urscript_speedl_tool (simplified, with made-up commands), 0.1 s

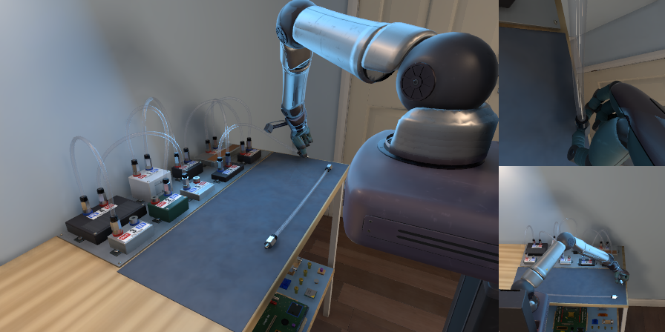R 199 437 1064, 38 91 -14, -3 17 98, 5, tips 19 31 108, 19 60 108, 6 44 68, -10 40 61, -21 40 56. Base. Camera 451, -1 40 91, 100 3 0

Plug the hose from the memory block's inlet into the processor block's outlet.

speedl(in_tool([-0.002, 0.002, -0.020, 0.00, 0.00, 0.00]), a=5)
rq_move(255)
set_thumb([0.000, 0.000, 0.000])
set_index([0.000, 0.000, 0.000])
set_middle([0.000, 0.000, 0.000])
set_ring([0.000, 0.000, 0.000])
set_little([0.000, 0.000, 0.000])
set_base([0.000, 0.000, 0.00])
